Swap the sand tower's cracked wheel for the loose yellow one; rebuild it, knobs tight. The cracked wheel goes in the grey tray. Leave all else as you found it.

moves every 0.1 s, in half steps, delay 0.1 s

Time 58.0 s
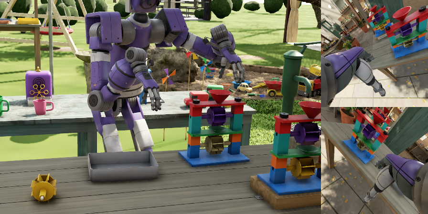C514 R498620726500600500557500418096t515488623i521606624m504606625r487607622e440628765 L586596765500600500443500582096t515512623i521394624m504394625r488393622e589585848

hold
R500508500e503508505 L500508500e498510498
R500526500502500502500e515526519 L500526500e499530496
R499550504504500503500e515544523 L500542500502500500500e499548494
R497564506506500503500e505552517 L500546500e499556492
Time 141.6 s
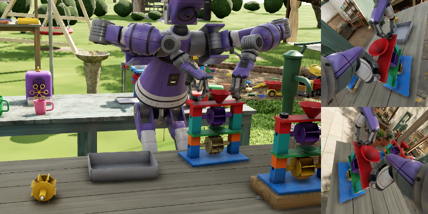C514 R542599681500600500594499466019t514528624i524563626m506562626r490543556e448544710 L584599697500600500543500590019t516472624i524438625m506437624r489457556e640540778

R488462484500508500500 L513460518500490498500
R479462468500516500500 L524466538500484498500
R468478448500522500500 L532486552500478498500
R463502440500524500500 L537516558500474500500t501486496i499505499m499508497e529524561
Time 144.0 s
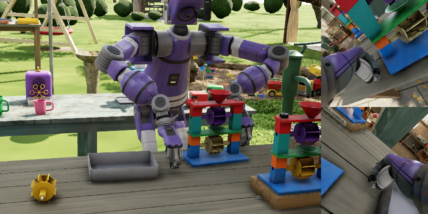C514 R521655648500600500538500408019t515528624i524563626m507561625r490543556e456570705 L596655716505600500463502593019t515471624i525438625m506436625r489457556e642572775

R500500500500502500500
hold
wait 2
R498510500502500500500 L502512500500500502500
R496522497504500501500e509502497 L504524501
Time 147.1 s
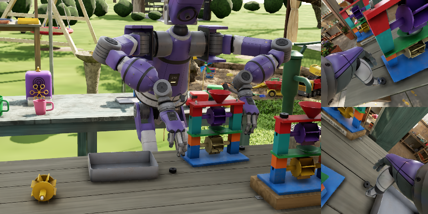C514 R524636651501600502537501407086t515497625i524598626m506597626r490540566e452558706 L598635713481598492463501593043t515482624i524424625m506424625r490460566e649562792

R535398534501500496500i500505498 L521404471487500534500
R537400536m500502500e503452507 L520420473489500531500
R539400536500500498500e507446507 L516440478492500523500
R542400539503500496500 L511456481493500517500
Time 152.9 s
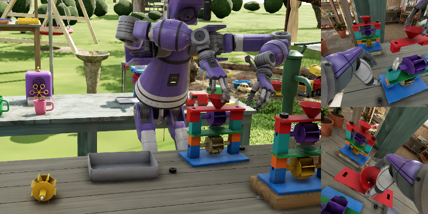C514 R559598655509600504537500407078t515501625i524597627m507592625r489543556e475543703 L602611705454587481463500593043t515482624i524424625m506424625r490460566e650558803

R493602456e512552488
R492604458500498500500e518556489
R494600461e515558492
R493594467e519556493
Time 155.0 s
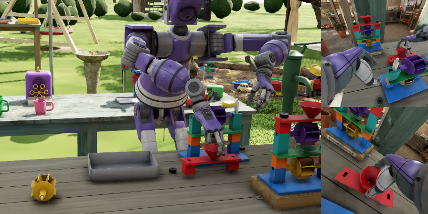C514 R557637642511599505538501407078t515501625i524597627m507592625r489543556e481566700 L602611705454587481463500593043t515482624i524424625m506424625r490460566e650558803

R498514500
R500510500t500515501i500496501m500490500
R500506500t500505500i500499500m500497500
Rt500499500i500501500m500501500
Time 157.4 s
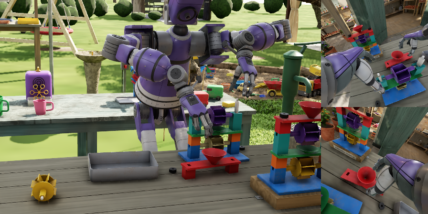C514 R543621653526596510537500407057t515511624i524582625m507584625r490540566e456557705 L580595696478597491461500592093t515507624i524399625m506399625r490460566e637539773

R426454573510500475500t500504500i500495500m500495500e384496555 L411524464509500479500
R430468572510500477500t500503500m500496500 L435532476506500485500
R439470563509500481500 L456526483504500488500
R454486551508500487500i500498500m500497500 L475524492503500492500
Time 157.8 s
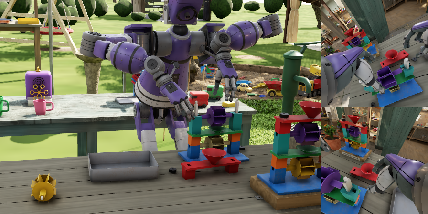C514 R529613668541590515536499407046t515516624i524577625m507577625r490540566e434557716 L566601690491599496461500592093t515507624i524399625m506399625r490460566e623536756

R468492536506500489500t500499500i500499500m500499500 L487514494501500494500
R478498523503500492500t500501500m500501500 L494510497501500496500
R483500516503500494500m500501500
R491498509
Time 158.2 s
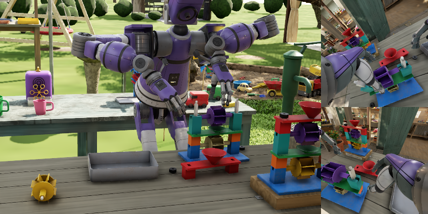C514 R524611673546587517536500407044t515517624i524576625m507577625r490540566e427559722 L564603689494600497461500592093t515507624i524399625m506399625r490460566e620537753

L500500500
hold
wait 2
L498514500
L498528500
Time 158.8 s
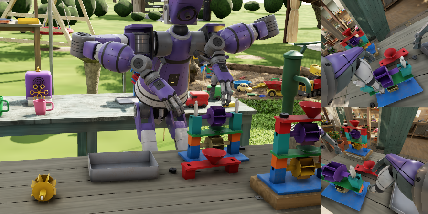C514 R524611674547587518536500407044t515517624i524576625m507577625r490540566e426559723 L564603689494600497461500592093t515507624i524399625m506399625r490460566e620537753

L496544499
L496552499
L496550499
L498540498t500497500i500504500m500503500
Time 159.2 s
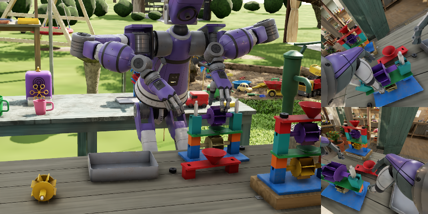C514 R524611674547587518536500407044t515517624i524576625m507577625r490540566e426559723 L564612689494600497461500592093t515507624i524399625m506399625r490460566e619543750

L498528498t500495500i500506500m500506500e495510493
L500518500t500495500i500506500
L500506500t500496500i500505500m500506500
Lt500495500i500506500m500506500
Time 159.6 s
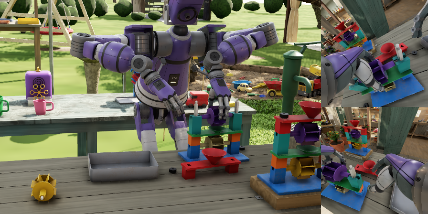C514 R524611674547587518536500407044t515517624i524576625m507577625r490540566e426559723 L563617689494600497461500592082t515502624i524406625m506405625r490460566e619544749

Lt500495500i500506500m500505500
R500502500 Lt500496500i500506500m500505500
Lt500496500i500501500m500505500
Lt500496500m500505500
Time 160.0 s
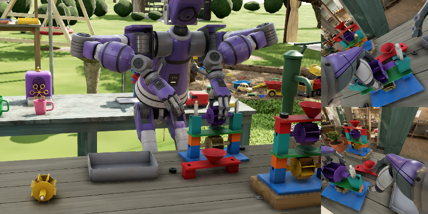C514 R524611674547587518536500407044t515517624i524576625m507577625r490540566e426560723 L563617689494600497461500592070t515497624i524412625m506411625r490460566e619545749

Lt500496500m500505500
Lt500496500m500505500
Li500503500m500501500
Lt500489500i499507501m500505500r500499498
Lt501481499i499511500m500509499r500500497
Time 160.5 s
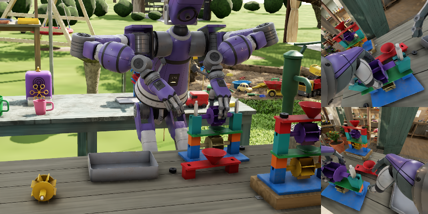C514 R524611674547587518536500407044t515517624i524576625m507577625r490540566e426560723 L563618689494600497461500592065t515493624i524412625m506415625r490460566e619545749

Lt501479498i499512500m500511498r500500497
Lt501479498i499514499m500512498r500500497
Li499514499r500500497
L500498500r500500497
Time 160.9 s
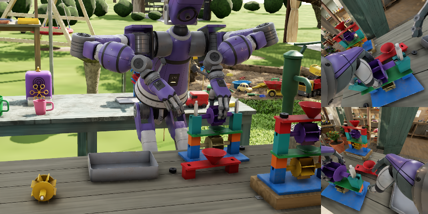C514 R524611674547587518536500407044t515517624i524576625m507577625r490540566e426560723 L563618689493600497461500592058t515489624i523414625m506419625r490460562e619545749

L500488500t501480498r500500497
L500476500
L503464496m500507499r500499498
L508458489
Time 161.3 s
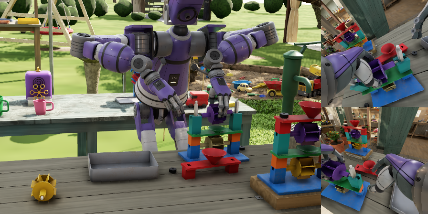C514 R524611674547587518536500407044t515517624i524576625m507577625r490540566e426560723 L563614689494600497461500592057t515489624i523414625m506420625r490460558e619543750

L523458469
L538466449r500499498e505486509
L554488438
L563512433
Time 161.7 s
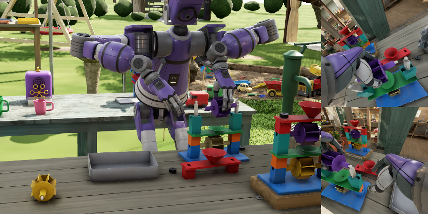C514 R524611674547587518536500407044t515517624i524576625m507577625r490540566e426559723 L569607682494600497461500592056t515489624i523414625m507420625r490458556e620540752

L569538434
L570552438
L567562444e500542488
L565564445e494542487
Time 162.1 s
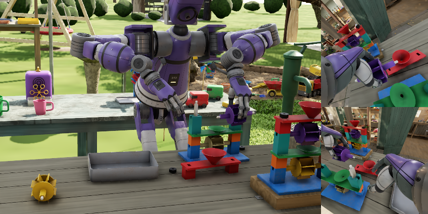C514 R524611674547587518536500407044t515517624i524576625m507577625r490540566e426559723 L583615668493600498461499592056t515489624i523414625m507420625r490458556e622549751

L565570447500498500500e490546484
L565572449
L560576451498498500500
L553580458
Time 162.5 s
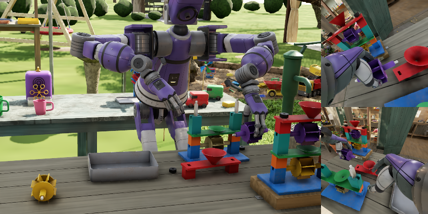C514 R524611674547587518536500407044t515517624i524576625m507577625r490540566e426559723 L597629658493600498460499592056t515489624i523414625m507420625r490458556e619559747

L544576464
L532564475
L521550483
L512538490
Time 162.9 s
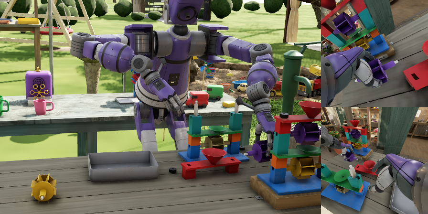C514 R524611674547587518536500407044t515517624i524576625m507577625r490540566e426559723 L605643651493600498460499592056t515489624i523414625m507420625r490458556e614570744

L505526495
L500516498
L500508498
hold
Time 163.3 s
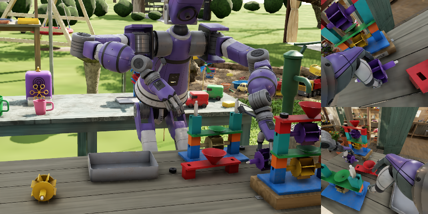C514 R524611674547587518536500407044t515517624i524576625m507577625r490540566e426559723 L606648650493600497460500592056t515489624i523414625m507420625r490458556e612574744

L500500500
hold
hold
hold
L500506500500498502500
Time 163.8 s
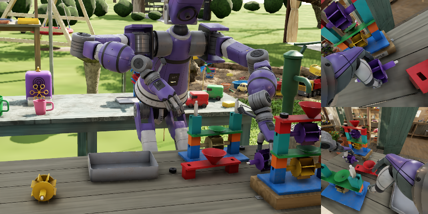C514 R524611674547587518536500407044t515517624i524576625m507577625r490540566e426559723 L606648650493600497460500592056t515489624i523414625m507420625r490458556e612574744

L500512500497498506500
L500518500497498508500e500508500
L502518500497498506500
L500516500
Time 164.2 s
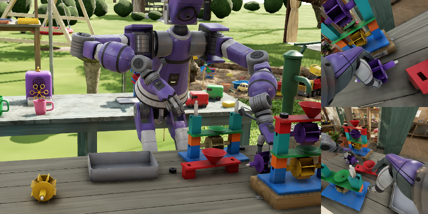C514 R524611674547587518536500407044t515517624i524576625m507577625r490540566e426559723 L606651650489599495458500591056t515489624i523414625m507420625r490458556e612575744

L500514500t501485499i500510500m499505499r500499500
Lt500495500i500503500m500502500r500499500
Lt500501500i500499500m500499500r500501500
Lt500501500r500501500
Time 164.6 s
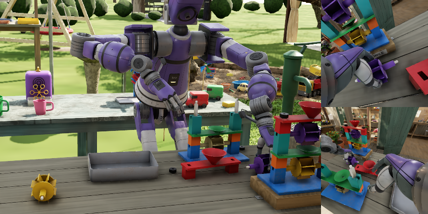C514 R524611674547587518536500407044t515517624i524576625m507577625r490540566e426559723 L606653650489599495458500591059t515490624i524413625m506419625r490457556e612576744

Lt500501500i500499500m500498500
Lt500501500i500498500m500498500
Lt500505500i500495500m500492500r500500502
Lt500512500i500490500m500486500r500501504
Lt500516500i500488500m500484500r500501505
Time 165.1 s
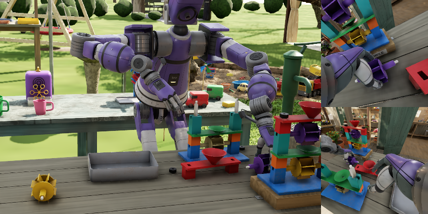C514 R524611674547587518536500407044t515517624i524576625m507577625r490540566e426559723 L606653650489599495458500591069t515495624i524408625m507413625r490458557e612576744

Lt500511500i500493500m500489500r500502507
Lt500504500r500501506
hold
hold
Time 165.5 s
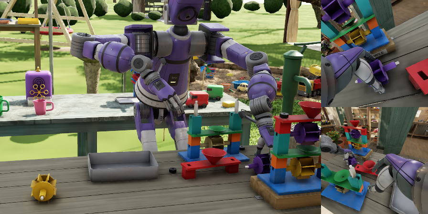C514 R524611674547587518536500407044t515517624i524576625m507577625r490540566e426559723 L606653650489599495458500591094t515508624i524399625m507400625r490460564e612576744

R510496504 L502488502r500500502
R521492507 L504472503t500498500i500504500m500503500
R536492514 L508446501500500502500t500493500i500509500m500509500
R544494517e524488477 L507428505t500489500i500513500m500512500
